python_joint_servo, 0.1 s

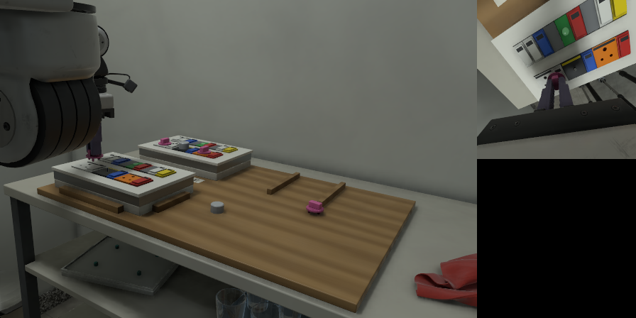R joints -112 102 87 116 78 87 1, 500 349 108, 0 0 -100, -8 -100 0, 11. Torso joints 634. Base. Camera 59 -440 339, 73 62 -27, 66 -75 5
arm.servo_j([-1.963, 1.778, 1.516, 2.028, 1.358, 1.526, 0.017])
arm.gripper.move(0.011)
torso.move(0.634)
base.move(0.000, 0.000, 0.000)

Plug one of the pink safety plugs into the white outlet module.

arm.servo_j([-1.975, 1.788, 1.536, 1.976, 1.355, 1.515, -0.144])
arm.gripper.move(0.000)
